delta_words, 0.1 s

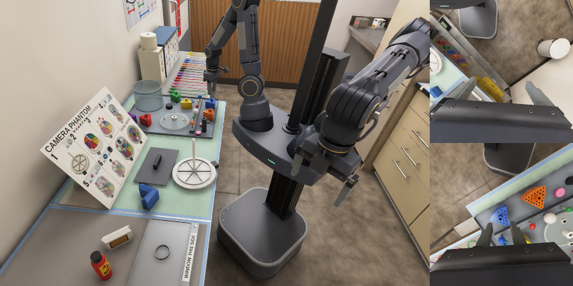R 8 645 1240, 0 100 0, -49 0 -87, 38. L 263 450 399, 0 100 0, 64 0 -77, 110. Base. Camera 758, 2 63 77, 100 -4 0

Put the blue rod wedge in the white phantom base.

R right 1 down 13 away 2 cw 2 L right 0
